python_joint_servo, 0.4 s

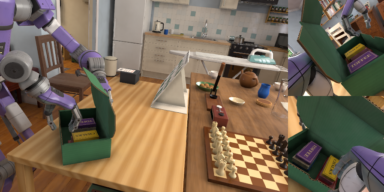R joints 67 59 -50 104 70 -55 -3, 511 -216 879, -2 2 -100, 78 63 -1, 34, tips 15 21 124, 21 71 125, 4 70 125, -12 70 122. L joints 59 32 -52 100 45 -40 1, 534 -1 847, 23 -26 -94, -62 70 -35, 47, tips 15 -16 124, 21 -78 125, 4 -78 125, -13 -78 122. Torso joints 436. Base. Camera 879 -706 1230, -22 91 -36, 96 27 11
right.servo_j([1.168, 1.026, -0.877, 1.824, 1.222, -0.965, -0.044])
right.gripper.move(0.034)
right.move_thumb(0.015, 0.021, 0.124)
right.move_index(0.021, 0.071, 0.125)
right.move_middle(0.004, 0.070, 0.125)
right.move_ring(-0.012, 0.070, 0.122)
left.servo_j([1.037, 0.558, -0.915, 1.748, 0.778, -0.690, 0.024])
left.gripper.move(0.047)
left.move_thumb(0.015, -0.016, 0.124)
left.move_index(0.021, -0.078, 0.125)
left.move_middle(0.004, -0.078, 0.125)
left.move_ring(-0.013, -0.078, 0.122)
torso.move(0.436)
base.move(0.000, 0.000, 0.000)

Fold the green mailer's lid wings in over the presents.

right.servo_j([1.140, 0.989, -0.915, 1.796, 1.136, -0.968, -0.026])
right.gripper.move(0.026)
right.move_thumb(0.015, 0.028, 0.123)
right.move_index(0.021, 0.066, 0.124)
right.move_middle(0.004, 0.067, 0.124)
right.move_ring(-0.012, 0.064, 0.122)
left.servo_j([1.036, 0.558, -0.915, 1.749, 0.776, -0.690, 0.025])
left.move_thumb(0.015, -0.015, 0.125)
